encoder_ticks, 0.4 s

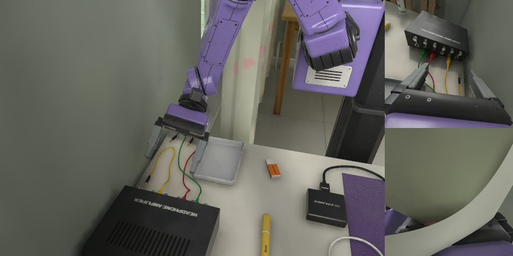R joints 139 41 81 133 120 21 10, 295 106 337, 10 91 -40, 98 -16 -12, 94. L joints 154 23 -13 134 -89 -75 11, 367 512 63, 10 84 -54, 99 -1 17, 94. Torso joints 642. Camera 165 997 524, 24 -78 -58, -96 -29 -1
3632,2520,2967,3559,3419,2283,2165,94,3800,2306,1898,3572,1031,1192,2172,94,642

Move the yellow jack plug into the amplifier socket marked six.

3632,2519,2967,3559,3419,2283,2165,94,3800,2319,1884,3565,1009,1203,2166,54,642
